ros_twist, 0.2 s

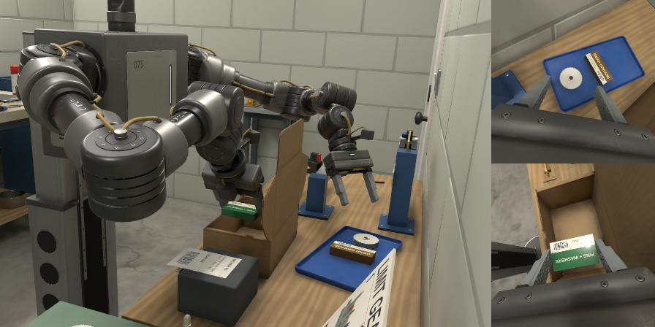R 394 -81 126, 2 57 -82, 100 -3 0, 74. L 612 147 105, 44 -47 -77, -73 -68 0, 76. Base. Camera 709 -949 482, -32 91 -27, 94 35 4

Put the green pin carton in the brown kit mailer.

right_twist: {linear: {x: 0.004, y: 0.171, z: -0.005}, angular: {x: 0.01, y: 0.01, z: 0.11}}
right_gripper: {position: 0.071}
left_twist: {linear: {x: 0.043, y: -0.056, z: -0.088}, angular: {x: 0.00, y: 0.01, z: 0.12}}
left_gripper: {position: 0.076}
cmd_vel: {linear: {x: 0.000, y: 0.000}, angular: {z: 0.00}}
